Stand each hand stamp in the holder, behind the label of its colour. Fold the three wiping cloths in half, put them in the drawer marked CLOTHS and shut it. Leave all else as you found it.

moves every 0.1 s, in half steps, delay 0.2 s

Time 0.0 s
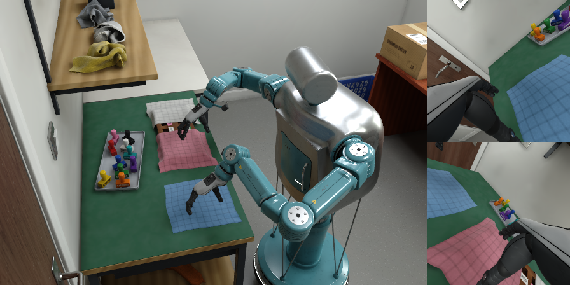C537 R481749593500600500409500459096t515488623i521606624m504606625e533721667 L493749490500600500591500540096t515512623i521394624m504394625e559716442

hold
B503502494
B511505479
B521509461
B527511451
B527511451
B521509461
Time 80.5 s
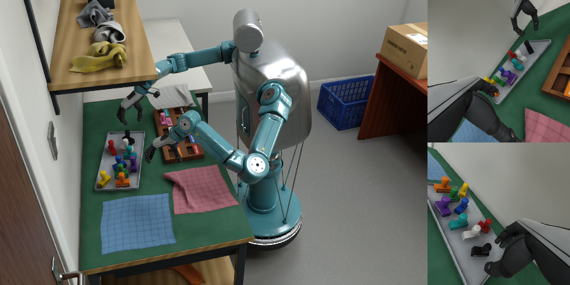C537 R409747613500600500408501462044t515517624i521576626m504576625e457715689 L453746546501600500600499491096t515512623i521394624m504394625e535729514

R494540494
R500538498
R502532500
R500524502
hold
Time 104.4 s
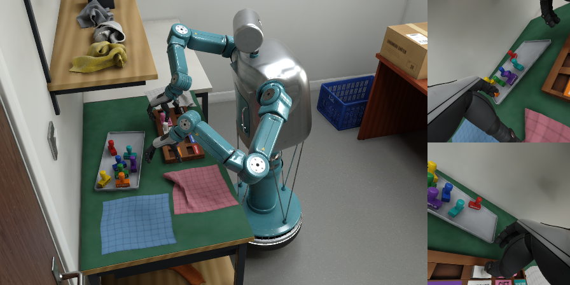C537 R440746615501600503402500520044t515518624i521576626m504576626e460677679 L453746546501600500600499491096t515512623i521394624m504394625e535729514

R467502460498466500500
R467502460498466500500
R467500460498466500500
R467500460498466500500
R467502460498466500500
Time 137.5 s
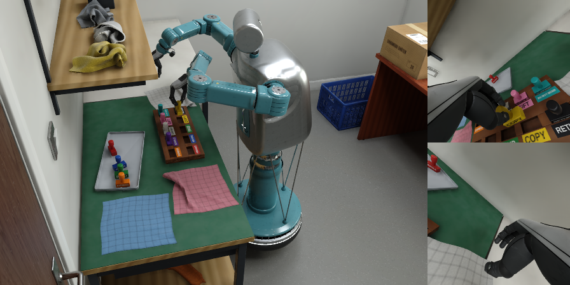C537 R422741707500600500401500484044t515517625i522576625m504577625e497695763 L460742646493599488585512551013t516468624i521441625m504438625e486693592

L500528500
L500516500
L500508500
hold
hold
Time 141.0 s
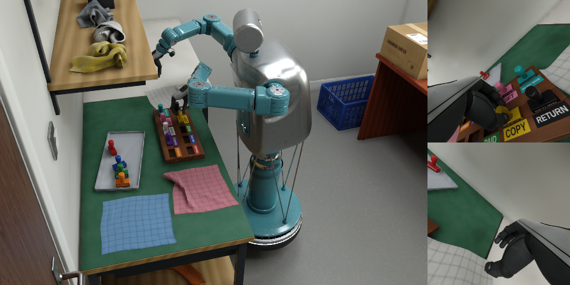C537 R422741707500600500401500484044t515517625i522576625m504577625e497695763 L460757648494599489587511548017t515470624i522440625m504437626e486701594

Lt500510500i500488500m500491500
Lt500512500i500486500m500489500
Lt500509500i499489500
hold
hold
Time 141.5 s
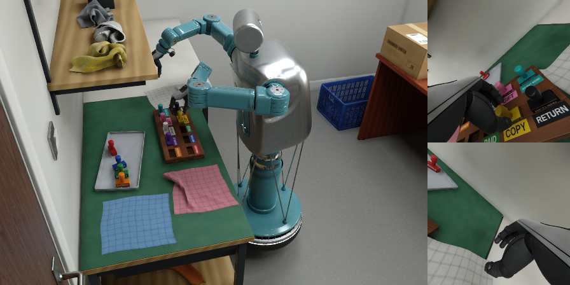C537 R422741707500600500401500484044t515517625i522576625m504577625e497695763 L460757648493599489587511548039t515480624i522427625m504426626e486701594

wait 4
L500498500
L500496500
L500488500
L500476500
L500464498
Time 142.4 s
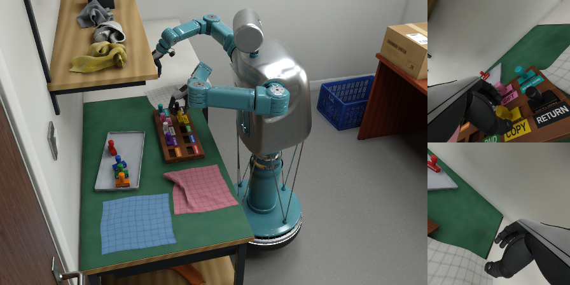C537 R422741707500600500401500484044t515517625i522576625m504577625e497695763 L460756648493599489587511548044t515483624i521424625m504424626e486701594

L497458492
L486462477500498500500
L477472460
L468484442502496498500
L461494431504496498500
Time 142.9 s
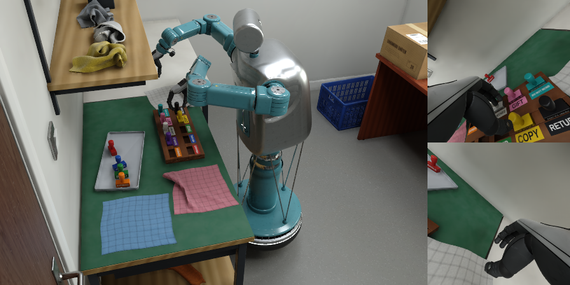C537 R422741707500600500401500484044t515517625i522576625m504577625e497695763 L458747645493599489587511549044t515483624i521424625m504424626e485697591

L456498425502496498500e499492428
L456500423502496498500e503490428
L456500421502496500500e507480429
L456502421502496500500e511474433
L454500421504496498500e513480437
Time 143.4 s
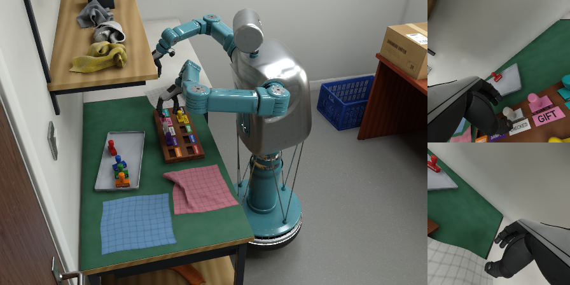C537 R422741707500600500401500484044t515517625i522576625m504577625e497695763 L448746626496600491585508552044t515483624i521424625m504424626e485695574

L454500421504496498500
L454500421502496500500
L456502421502496500500
L456500421502496498500
L456500421502496500500
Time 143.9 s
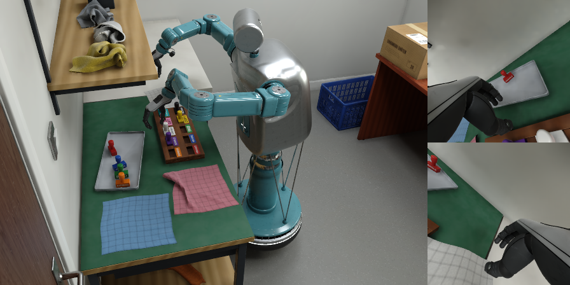C537 R422741707500600500401500484044t515517625i522576625m504577625e497695763 L436746605497600493583506555044t515483624i521424625m504424626e488692557

L456500421502496500500
L456500421502496500500
L456500421504496500500
L456502421504496500500
L456502421502496498500
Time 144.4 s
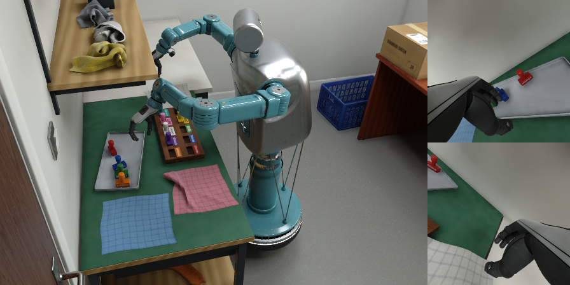C537 R422741707500600500401500484044t515517625i522576625m504577625e497695763 L424746584498600496581504558044t515483624i521424625m504424626e493693546

L456500423502496498500
L456500423502496500500
L456502425502496500500
L461508433502496500500
L468514446502496500500
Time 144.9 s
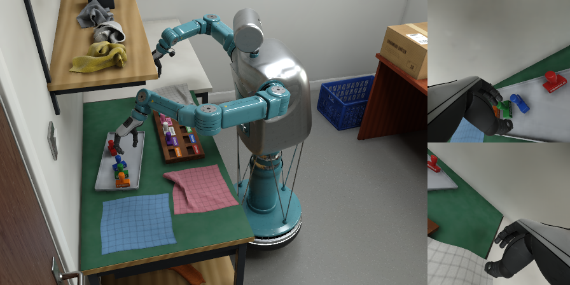C537 R422741707500600500401500484044t515517625i522576625m504577625e497695763 L413746563500600498579501561044t515483624i521424625m504424626e495695541

L479524465
L491532481
L495538490e500514500
L498540496e500512500
L500534502
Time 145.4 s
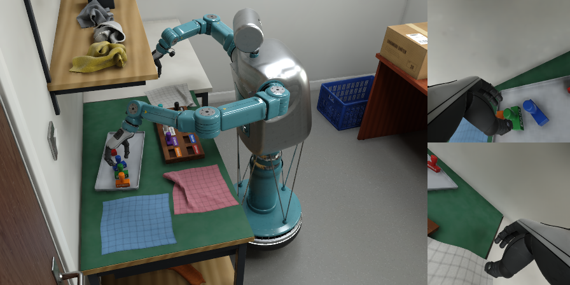C537 R422741707500600500401500484044t515517625i522576625m504577625e497695763 L407752553501600500578499563044t515483624i521424625m504423626e494699542

L500524502
L500512500
hold
L500502500
hold
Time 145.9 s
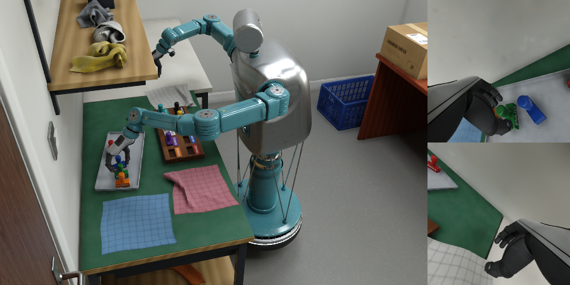C537 R422741707500600500401500484044t515517625i522576625m504577625e497695763 L407758553501600500578500563044t515483624i521424625m504423626e494702542

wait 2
Lt500493500i500505500m500506500
hold
Li500505500m500506500
Lt500495500i500505500m500506500
Lt500496500i500505500m500506500
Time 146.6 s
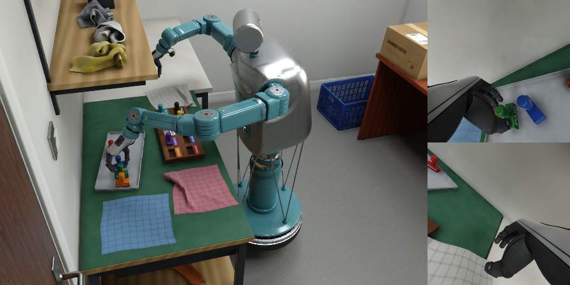C537 R422741707500600500401500484044t515517625i522576625m504577625e497695763 L407759553501600500578500563036t515478625i521427625m504428626e494702542

Lt500496500i500505500m500506500
Lt500496500i500505500m500506500
Lt500495500i500505500m500506500
Lt500495500i500505500m500506500
Lt500500499i500505500m500501500
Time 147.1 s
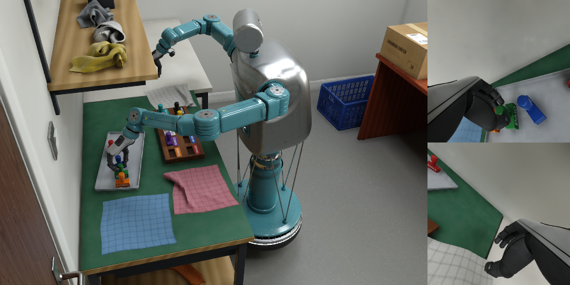C537 R422741707500600500401500484044t515517625i522576625m504577625e497695763 L407759553501600500578500563022t515472625i521434625m504436626e494702542

Lt500501500i500506500
Lt500491498i500504499m501504498
Lt501483495i500507497m501507497
Lt501485496i500504497m500505498
Lt501486496i499506497m500506498
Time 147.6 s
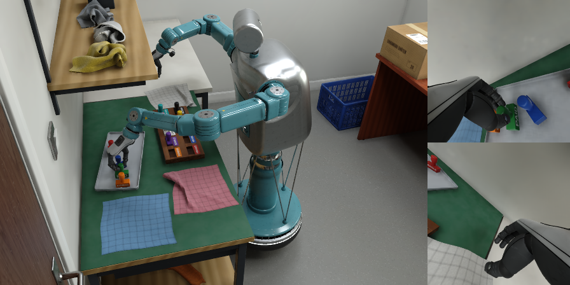C537 R422741707500600500401500484044t515517625i522576625m504577625e497695763 L407759553501600500578500563017t515471625i521440626m504439626e494702542

Lt501486496i499508497
hold
Lm501507497
hold
L500498500
hold
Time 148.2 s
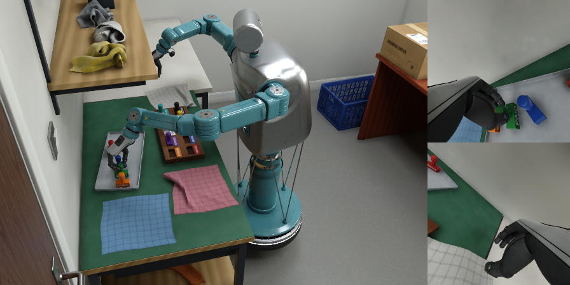C537 R422741707500600500401500484044t515517625i522576625m504577625e497695763 L407759553501600500578500563015t515469624i521440625m504440626e494702542

L500490500
L500478500
L500462500
L500448500
L502440502
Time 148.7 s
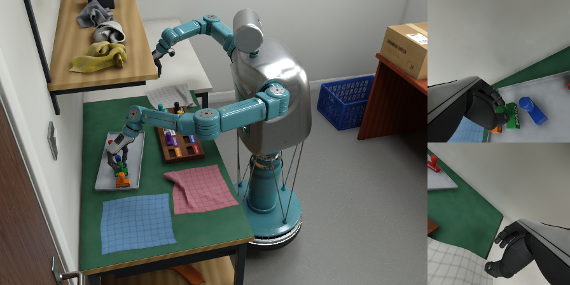C537 R422741707500600500401500484044t515517625i522576625m504577625e497695763 L407755553501600500578500563015t515469624i521440625m504440626e494701542

L504436504500502500500
L511444511500506500500
L520456523500514500500
L529472536500522500500e516476477
L538484547500528500500e520484472
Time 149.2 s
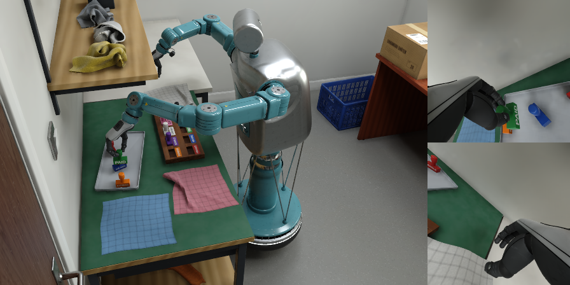C537 R422741707500600500401500484044t515517625i522576625m504577625e497695763 L408741554500600499580500561015t515469624i521440625m504440626e495694541

L544492557500532500500e520492472
L546496559500534498500
L546494559502534498500t502484495m500508497
L546494559502534500500t501486496i500507498m500507497
L546496559500534500500
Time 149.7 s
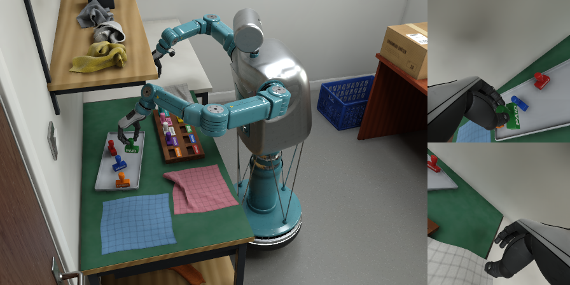C537 R422741707500600500401500484044t515517625i522576625m504577625e497695763 L419737568500600499593500537015t515469624i521440625m504440626e500691534

L546496559500534500500
L547496561500534498500i499507498
L546496559502534498500e506494494
L546498559502534498500e504494496
L546500559500534500500t501485496i499508498e502498498
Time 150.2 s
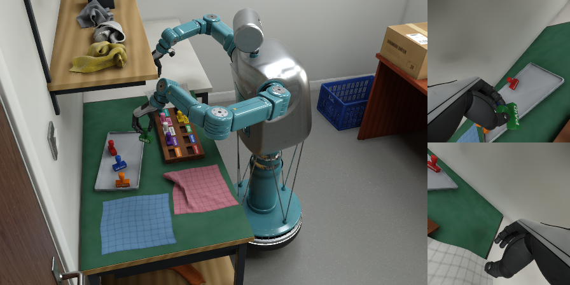C537 R422741707500600500401500484044t515517625i522576625m504577625e497695763 L431736584500600499600500506014t516469624i521440625m504440626e504691530

L547500561500534500500t501486496i499507498e500500500
L547502561500534500500e496500504
L546504559500534498500e494502506
L546504559502534498500e493502509
L546504559502534500500
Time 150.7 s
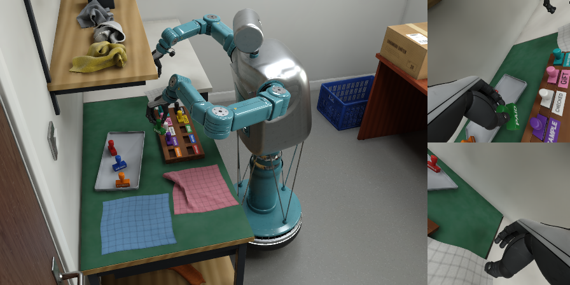C537 R422741707500600500401500484044t515517625i522576625m504577625e497695763 L444736600499600499597500475014t516469624i521439625m504440626e504690530

L546506559500534500500
L546506559500534500500
L547504561500534500500
L544506559500534500500
L542508555500532498500
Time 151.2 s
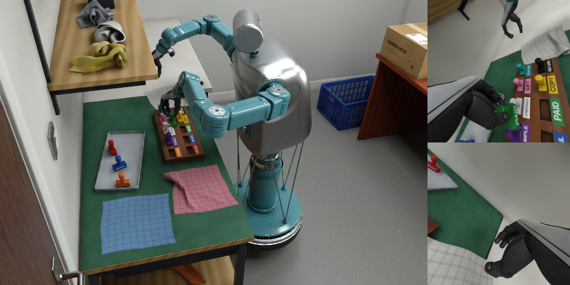C537 R422741707500600500401500484044t515517625i522576625m504577625e497695763 L456737616499600499584500446014t516469624i521439625m504440626e501691533

L535516546502526498500
L527526534502518500500e489510517
L518536521500512500500t499486496
L509544509500506500500
L502544502
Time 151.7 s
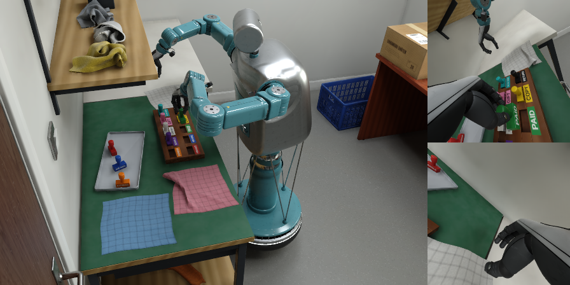C537 R422741707500600500401500484044t515517625i522576625m504577625e497695763 L465742628499600499569500428014t516469624i521439625m504440626e497694538

L500536500
L500522500
L500510500
L500504500
hold
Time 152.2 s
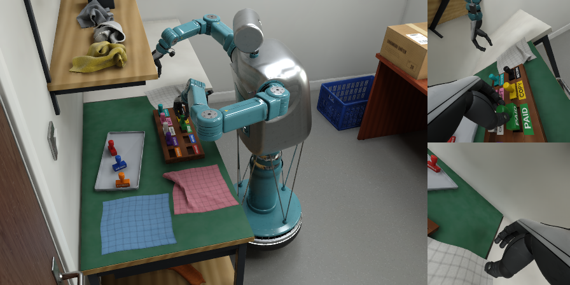C537 R422741707500600500401500484044t515517625i522576625m504577625e497695763 L466751628499600500568500427014t515469624i521439625m504440626e496699539

hold
hold
L500500500500502500500
L498502498500504500500
L498506498500504500500
L500510498500504500500
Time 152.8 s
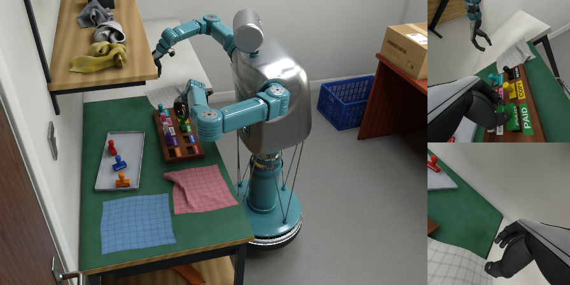C537 R422741707500600500401500484044t515517625i522576625m504577625e497695763 L466751628499600500567500426014t515469624i521439625m504440626e496700539

L500510498500504500500
L498510500
L500510500
L500510500
L500510500
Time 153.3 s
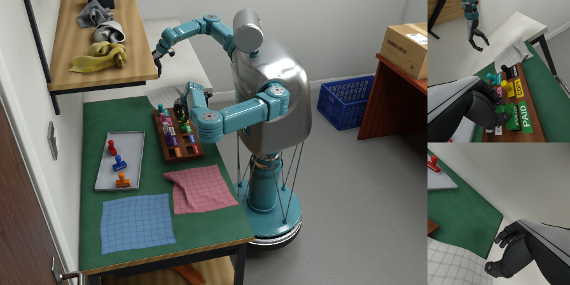C537 R422741707500600500401500484044t515517625i522576625m504577625e497695763 L465753628499600500565500424014t515469624i521439625m504440626e497701538

L500512500
L500512500
L500510500
L500508500
L500508500
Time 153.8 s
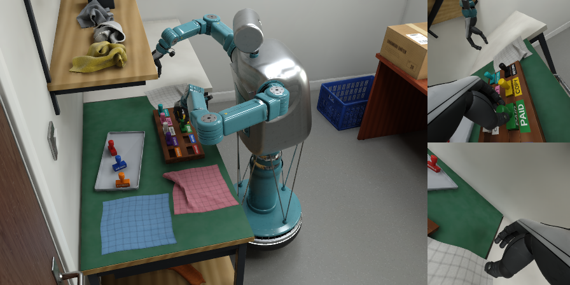C537 R422741707500600500401500484044t515517625i522576625m504577625e497695763 L465756628499600500565500424014t515469624i521439625m504440626e497703538

Li500508497m501507497
L500500500t500483495i500510497m501508497
Lt500482494
L500500500
hold
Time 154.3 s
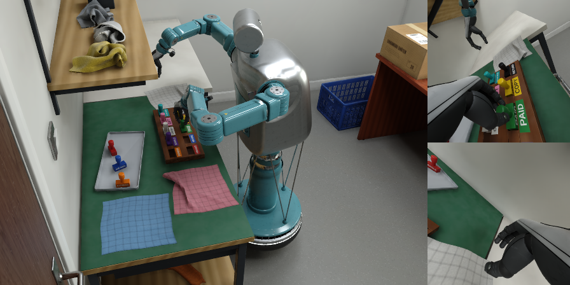C537 R422741707500600500401500484044t515517625i522576625m504577625e497695763 L465757628499600500565500424014t515469624i521440625m504440626e497704538

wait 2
Lt500488497i499506498m500506498
Lt500497499i500501499m500501499
Lt500501500i500499500m500499500
Lt500501500i500499500m500498500
Lt500502500i500498500m500498500
Lt500502500i500498500m500498500
Lt500507500i500492500m500492500
Lt500511500i500488500m500488500
Li500488500m500488500
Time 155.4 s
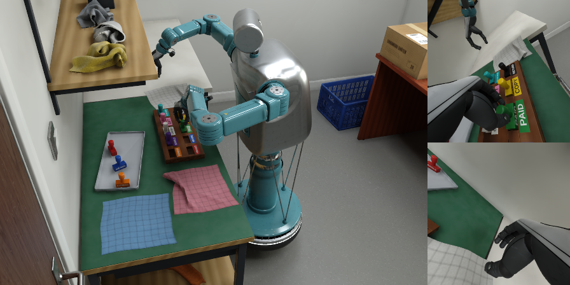C537 R422741707500600500401500484044t515517625i522576625m504577625e497695763 L465757628499600500565500424020t515472625i522437625m504437626e497704538

hold
hold
Lm500499499
hold
hold
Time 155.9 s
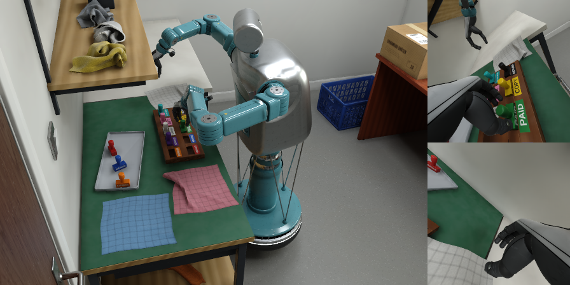C537 R422741707500600500401500484044t515517625i522576625m504577625e497695763 L465757628499600500565500424044t515483625i522423625m504423625e497704538

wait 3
L500496498
L500488498
L500476500
L498466498
L494458494
L483462483
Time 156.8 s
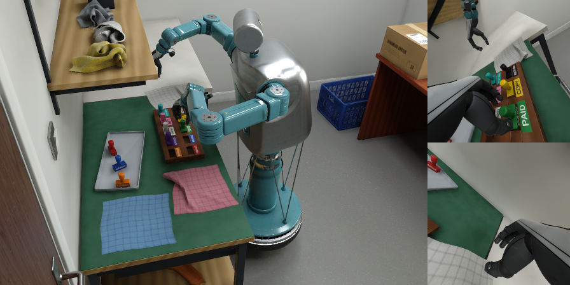C537 R422741707500600500401500484044t515517625i522576625m504577625e497695763 L465753628499600500565500424045t515483625i522423625m504423625e497702538

L470470470500498500500
L455484455500496500500
L444494446500496500500
L439500440500496500500
L437500438500496502500e516500479
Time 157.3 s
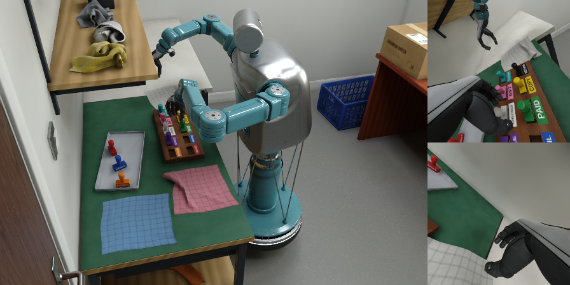C537 R422741707500600500401500484044t515517625i522576625m504577625e497695763 L458746620499600500567500425045t515483625i522423625m504423625e499698535

L437502438500496502500e513500485
L437502438500496502500e509502489
L437502436500494502500
L435502437
L437500438498496502500
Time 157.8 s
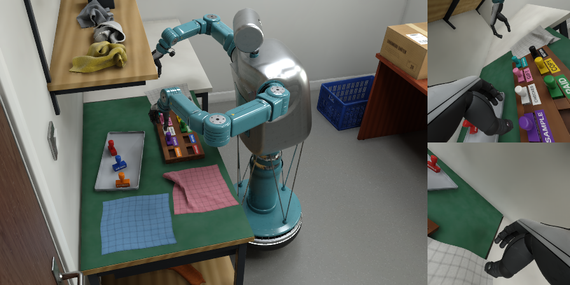C537 R422741707500600500401500484044t515517625i522576625m504577625e497695763 L441746604498600500569501428045t515483625i522423625m504423625e503699530

L437502438498496502500
L437502438500496502500
L437502438500494502500
L437502436
L437500438498496502500
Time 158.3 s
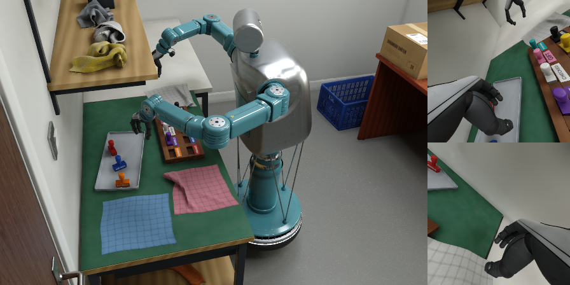C537 R422741707500600500401500484044t515517625i522576625m504577625e497695763 L424746587497600500572502431045t515483625i522423625m504423625e502701530

L437502438498496502500
L439504440498496502500
L446508448498496502500
L457514457498496502500
L472524472
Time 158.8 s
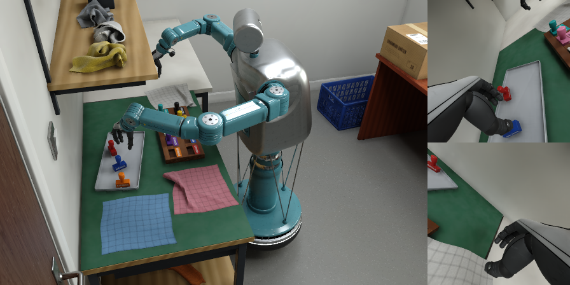C537 R422741707500600500401500484044t515517625i522576625m504577625e497695763 L408747571496600499574502433045t515483625i522423625m504423625e497703538

L485534483500498502500
L493540492
L498540496
L498532500
L500524500
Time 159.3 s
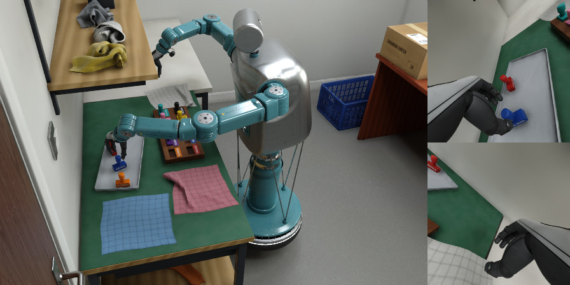C537 R422741707500600500401500484044t515517625i522576625m504577625e497695763 L403755566495600500575503434045t515483625i522423625m504423625e492707546

L500512500
L500504500
hold
hold
Lt500494500i500505500m500505500
hold
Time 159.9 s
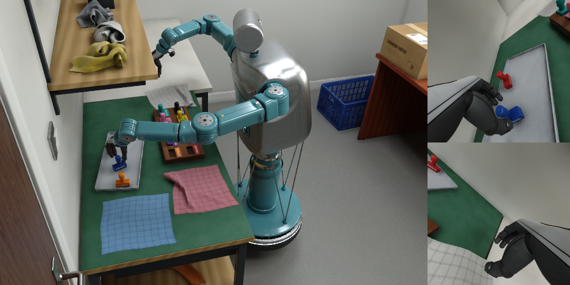C537 R422741707500600500401500484044t515517625i522576625m504577625e497695763 L403759566495600499575503434045t515483625i522423625m504423625e492709547

Li500505500
Lt500495500i500505500m500504500
Lt500496500i500505500m500504500
Lt500496500i500505500m500504500
Lt500495500i500506500m500504500
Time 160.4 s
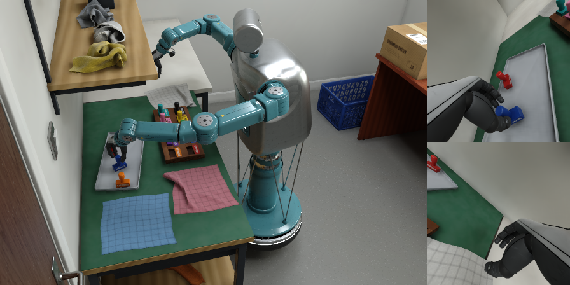C537 R422741707500600500401500484044t515517625i522576625m504577625e497695763 L403759566495600499575503434031t515476625i522430626m504429625e492709547

Lt500495500i500505500m500504500
Lt500495500i500506500m500504500
Lt500495500i500506500m500504500
Lt499500500i500506500m500504501
L500502500i499500499m500505500
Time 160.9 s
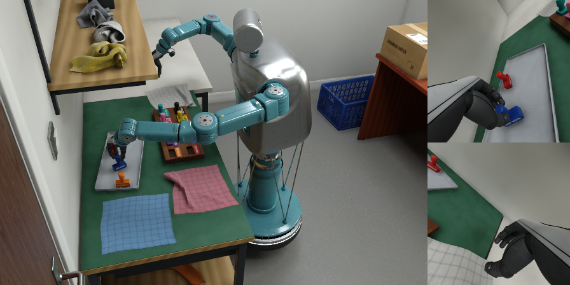C537 R422741707500600500401500484044t515517625i522576625m504577625e497695763 L403759566495600499575503434018t515470625i522438626m504436625e492709547

Lt500496499i499503499m501500500
Lt501487497i499506498m500500499
Lt502481495i500511497m500502498
Lt501483495m500504498
Li499511496m500505498
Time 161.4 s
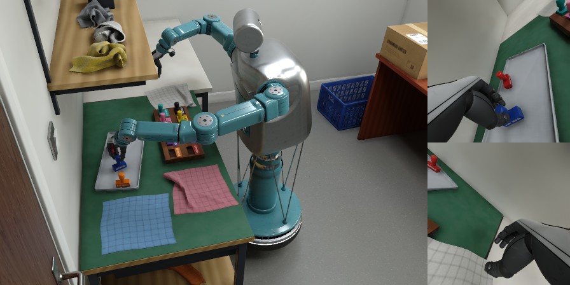C537 R422741707500600500401500484044t515517625i522576625m504577625e497695763 L403759566495600499575503434015t515469625i521440626m504437625e492709547

hold
Li499511496
Lt502484495m501505498
Li499512496
L500500500t502483494m501506498
L500498500
